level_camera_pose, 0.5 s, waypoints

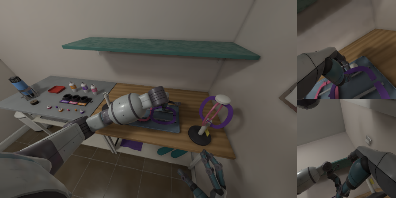R 180 473 127, -47 -8 88, 52 -83 20, 119, tips 21 -14 152, 30 130 154, 6 130 154. L 111 510 499, 9 99 11, -21 13 -97, 12, tips 22 -41 153, 34 -73 154, 9 -73 154. Base. Head 24 41. Camera 598, 0 66 75, 100 0 0
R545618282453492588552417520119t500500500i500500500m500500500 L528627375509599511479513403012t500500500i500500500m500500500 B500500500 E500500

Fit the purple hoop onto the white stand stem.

L486611387559579484464508407000t502484495i498508497m499507497
